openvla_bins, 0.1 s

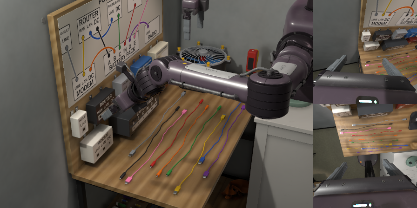R 129 -255 1529, 1 86 51, 43 -46 77, 110. L -113 10 1371, -47 34 81, 67 -46 58, 110. Base. Camera 1085, -1 -86 -50

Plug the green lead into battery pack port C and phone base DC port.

128 128 128 128 128 128 255 125 134 147 137 116 127 255 128 128 128
